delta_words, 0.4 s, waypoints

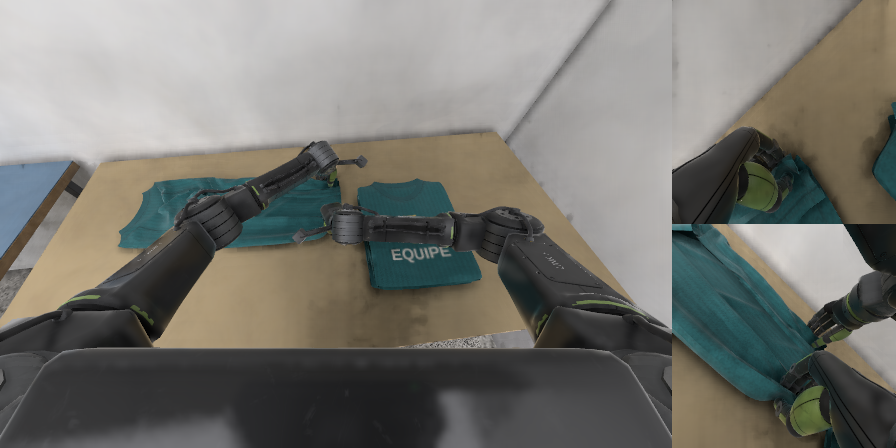R -17 580 349, 0 100 5, -26 -5 96, 3, tips 16 44 120, 20 61 124, 4 63 124, -13 62 121, -28 64 109. L -20 581 533, -1 100 -5, 0 -5 -100, 2, tips 17 -45 120, 21 -62 124, 4 -63 124, -13 -62 122, -27 -63 110. Base. Head 0 57. Camera 596, 0 84 54, 100 0 0

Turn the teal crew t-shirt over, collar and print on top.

R down 2 away 3 tipaway 0 close 3t502515493i500487496m500495499r500498500l500498500 L near 2 tipaway 0 close 2t501485494i499515496m501508499r500505500l500504500 B500500500 E500500
